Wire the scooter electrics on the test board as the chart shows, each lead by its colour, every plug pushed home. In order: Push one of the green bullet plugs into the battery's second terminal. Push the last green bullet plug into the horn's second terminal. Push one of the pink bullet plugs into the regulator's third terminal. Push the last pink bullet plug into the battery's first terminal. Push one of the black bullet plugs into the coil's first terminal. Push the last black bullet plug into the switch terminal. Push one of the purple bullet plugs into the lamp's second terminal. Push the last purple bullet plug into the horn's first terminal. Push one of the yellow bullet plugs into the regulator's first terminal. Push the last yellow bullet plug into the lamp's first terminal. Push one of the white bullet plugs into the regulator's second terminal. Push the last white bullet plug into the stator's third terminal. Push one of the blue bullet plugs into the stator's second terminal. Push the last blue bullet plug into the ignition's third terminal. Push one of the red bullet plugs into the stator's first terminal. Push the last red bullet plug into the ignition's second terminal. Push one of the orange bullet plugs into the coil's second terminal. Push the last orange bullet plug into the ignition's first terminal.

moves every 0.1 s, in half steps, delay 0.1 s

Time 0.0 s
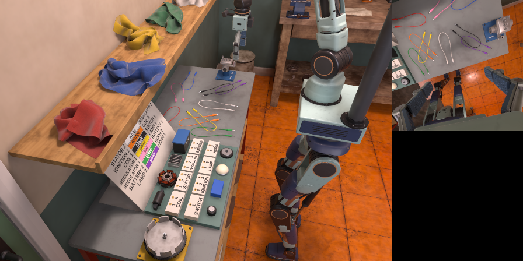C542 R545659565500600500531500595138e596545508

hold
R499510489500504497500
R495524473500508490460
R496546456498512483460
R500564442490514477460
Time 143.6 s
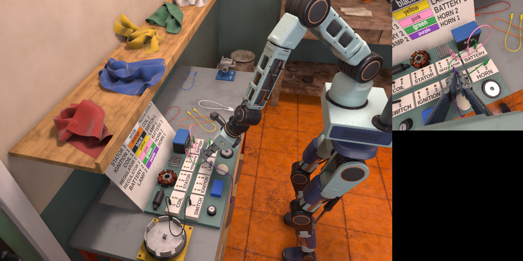C542 R504709450454585525540495591008e573573453

R500510500
R500508500
R500508500
R500506500
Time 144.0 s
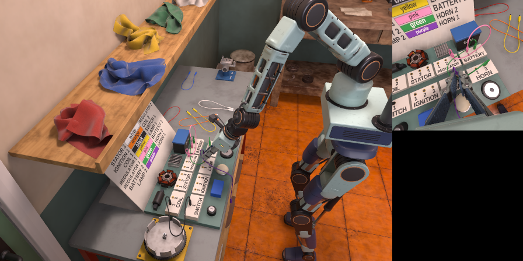C542 R504711451454585526540494591008e572574452

R500506500
R500506500
R500500500
hold
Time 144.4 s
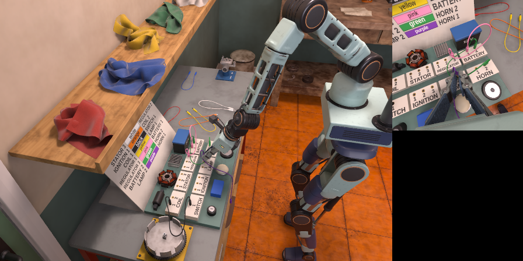C542 R504712451454585526540494591008e572575452

hold
hold
hold
hold
R507500498
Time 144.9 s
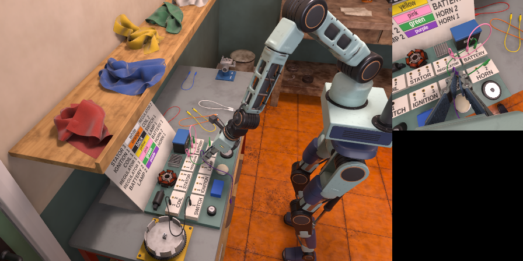C542 R504712451454585526540494591008e572575452

R515498494
R519498492
R518500494
R518500494
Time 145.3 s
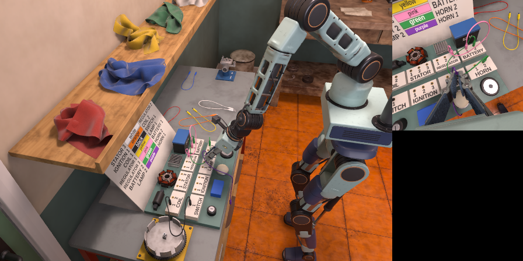C542 R508712449454585526540494591008e574573451

R515498494
R507488495
R496480499
R479484504
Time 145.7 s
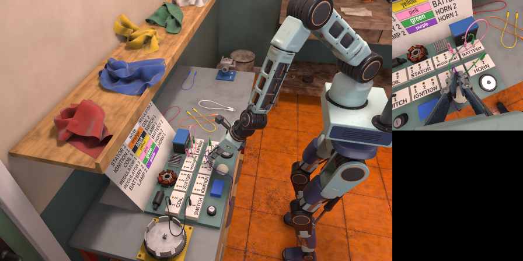C542 R509709448454585526540494591008e575571451

R471494505
R478500503
hold
R499498502
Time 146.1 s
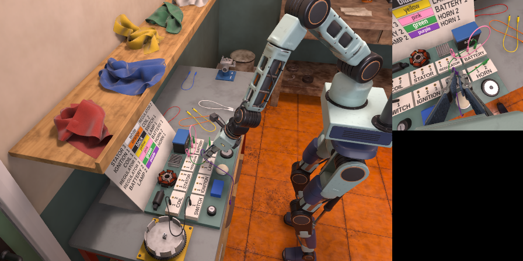C542 R505709449455585526540494591008e574572453

hold
R500500500
hold
hold
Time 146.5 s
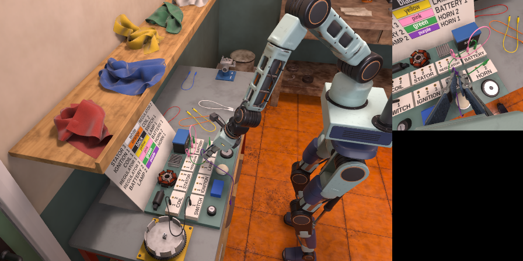C542 R505709449454585526540494591008e574572453

R500508500
R500516500
R498516499
R498512499
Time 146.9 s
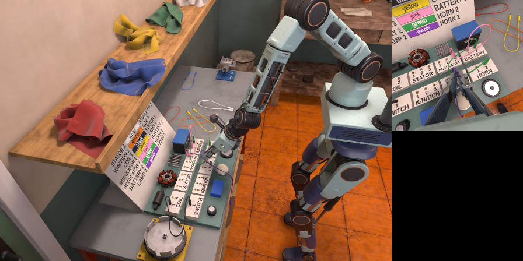C542 R505711449454585526540494591008e573574452

R500510500
R500510500
R500510500
R500510500
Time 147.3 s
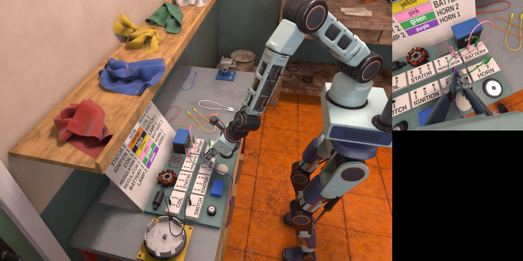C542 R505713449454585526540494591008e572575451

hold
hold
R500506503498500499500
hold
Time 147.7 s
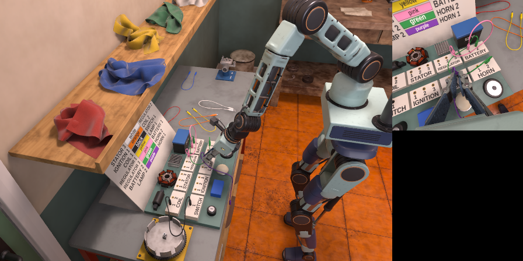C542 R505713449454585526540494591008e572576451

hold
R500510500
R500514500
R500516500
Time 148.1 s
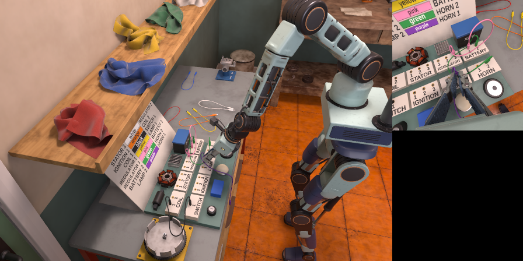C542 R505714449454585526540494591008e572576450

R502518501
R502520501
R503524500
R503528500
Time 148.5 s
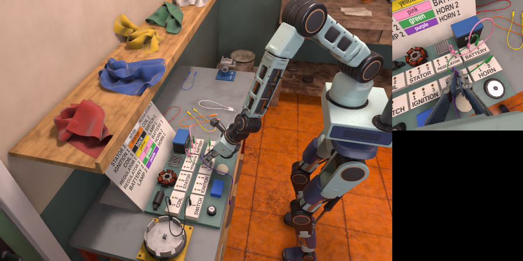C542 R505715449453584526540495591008e571577449

R503526500
R503522500
hold
hold
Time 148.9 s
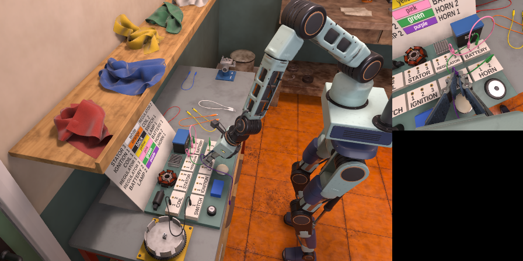C542 R505716449453584526541495591008e571578449

hold
R503512500
R503504500498498496514
R503502500
hold
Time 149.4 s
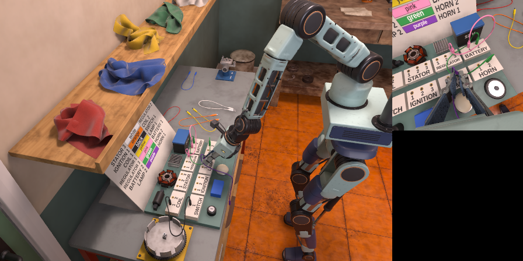C542 R505717449454585525540495592019e571578449

hold
hold
hold
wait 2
R502478497
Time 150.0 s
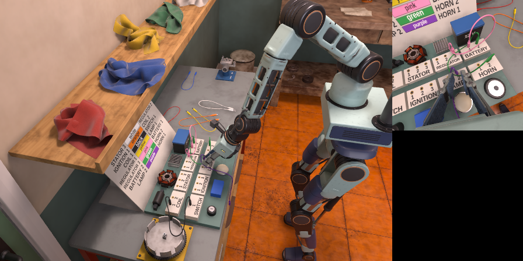C542 R505716449454585525540495592022e571577450

R509454495
R521432493497500498500
R535426492491496493500
R559444493480492484500
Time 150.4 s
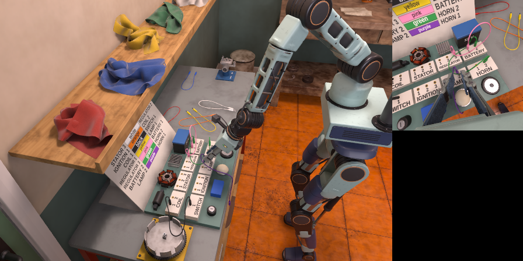C542 R508705448455586523539496592022e579566455

R582472496467488477504
R595502498460486474500
R596526501460486474506
R588546505467488477500
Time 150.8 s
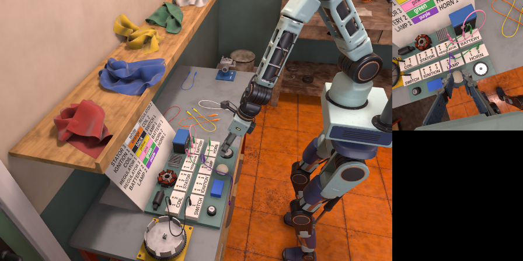C542 R526701447468595498531513594028e584558474

R578560511475492483500
R560562511487494490500
R541558512497496498500e480526406
R529558515505498504500e483538380
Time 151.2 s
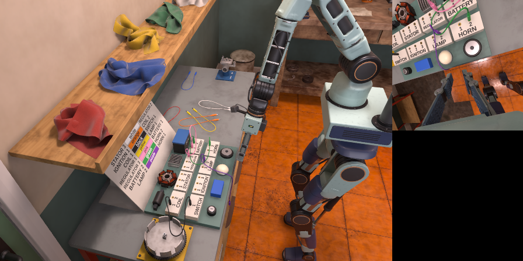C542 R540713449479596482527523593030e580562467

R523564523512498507500e484556365
R516572528519498512500
R512580530522500517500
R508588532527500521500
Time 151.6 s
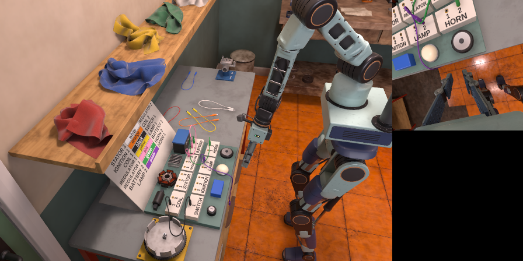C542 R545727455472596490525517595030e576579437

R505590532530502523500e531656334
R501584528527502521500e543652364
R500572520519502518500e544630405
R501554511511504511500e530590445
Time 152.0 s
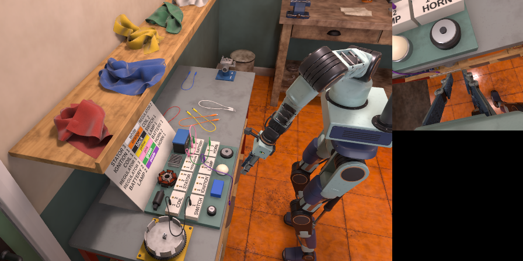C542 R545746461458590508523503597030e583609410

R505538504506504505500e519558472
R504522501
hold
hold
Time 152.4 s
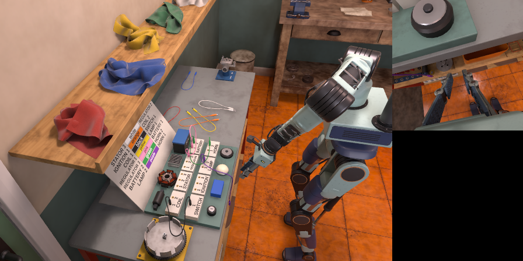C542 R545752462455588512525500597030e585617407

hold
hold
R493510474500500500510
R485518448
R480524428502500501500
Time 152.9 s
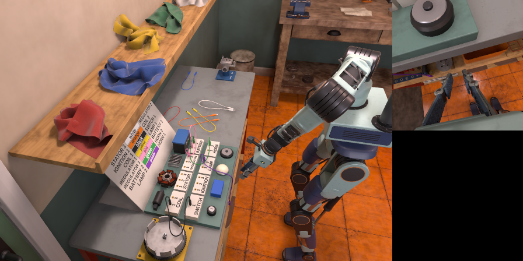C542 R544754458455588512525500597037e588617405

R478528421e546518467
R476530423500500503500e541522471
R476530430e533526478
R478528447500500503500e522526484
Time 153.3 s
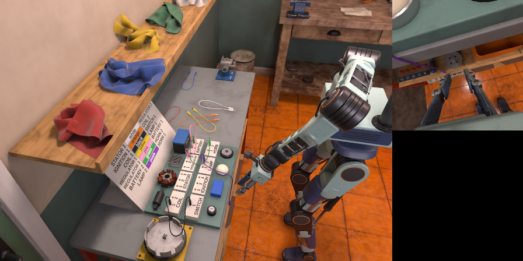C542 R540760442454588513525499597040e596621399

R481522462e516524490
R487516477500498503500e511520493
R490510490
hold
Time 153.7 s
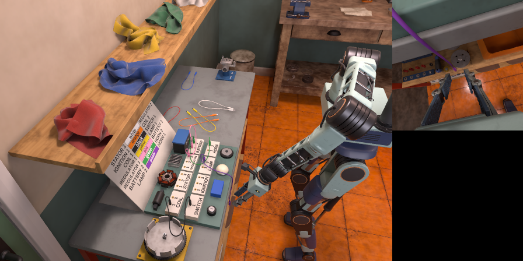C542 R536764435452587513525499597040e598626398

hold
hold
hold
hold
R493506499500500500488
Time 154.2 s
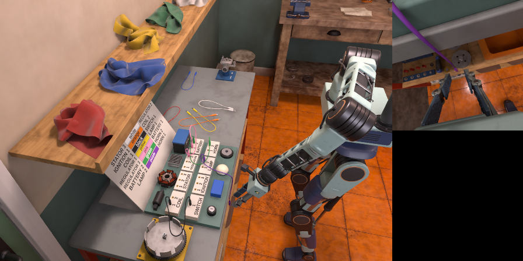C542 R536765434452587513524500597040e598626398

R486514502
R479518504498500499500
R479518504
R482518504500500497500
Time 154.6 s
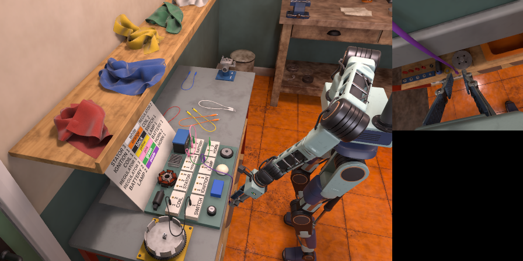C542 R532768435452587512525500597028e594628400

R485516503
R489508501
hold
hold
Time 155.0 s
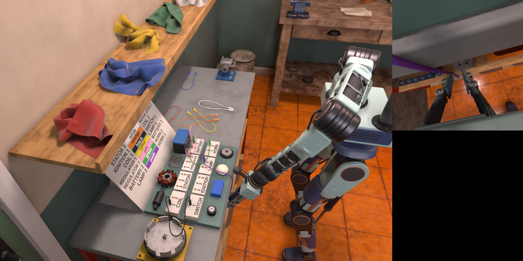C542 R530770435453587512525500597028e591630401

R500500500500500500472
hold
hold
hold
hold
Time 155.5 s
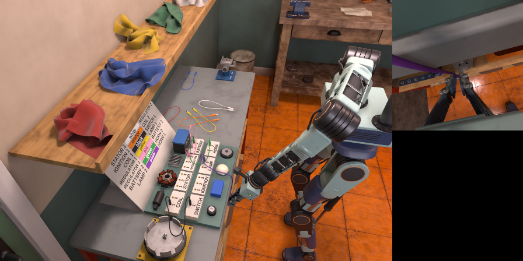C542 R530770435453587512525499597008e591630401

hold
hold
hold
R511480499
R524456496501502498500
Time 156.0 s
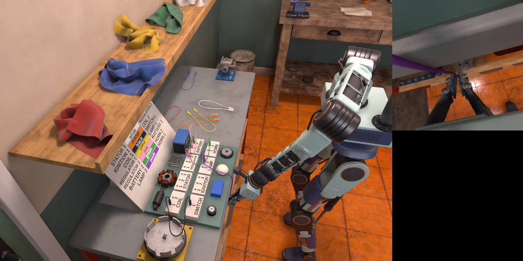C542 R530769435453587512525500597008e592628401

R533432493501504496500
R539420495503506492500
R545404497505506491500
R551394500507508488500
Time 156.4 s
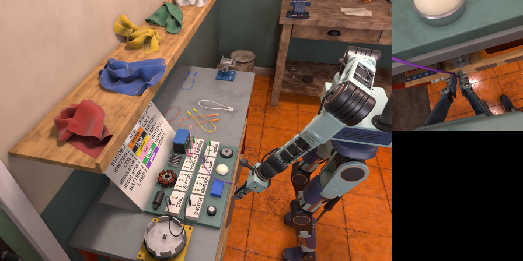C542 R539751434457589515528497596008e597609401

R552388502505510487500
R548388504507510485500
R542388508507508485500
R537384511505508487500
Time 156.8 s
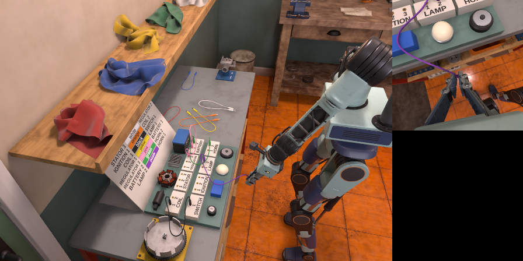C542 R549727435467592521533490594008e606582409

R529382518505508487500
R516384522506506489500e543404575
R491390534505504494500
R464398546
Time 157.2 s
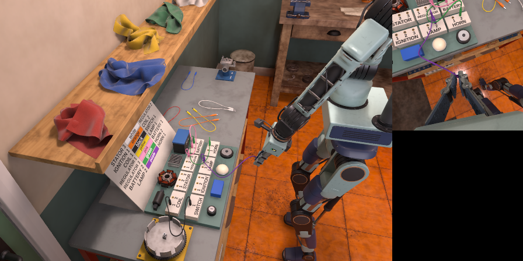C542 R552702440475594524536486592008e615561425

R437418555499498504500
R415440560499494512500
R401464562498492516500
R392480560496490518500
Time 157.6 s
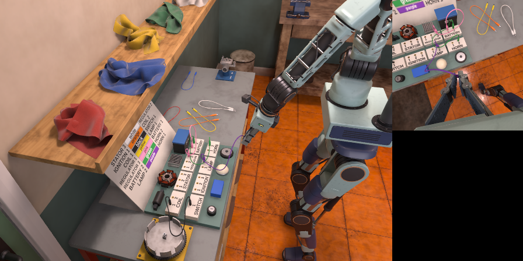C542 R536688452468592522533489594008e611554438

R389498560494490518500
R392514557494488518500
R406542548495488516500
R425568540495490513500
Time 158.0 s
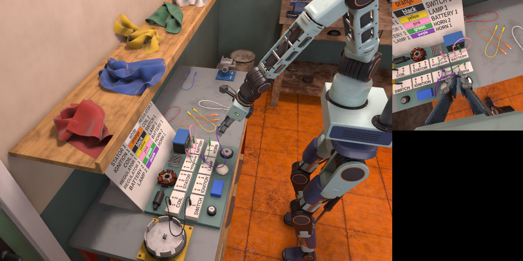C542 R513692464457589515527497596008e594558446

R456576524497494510500
R480572510498498506500
R497556500
R500538500
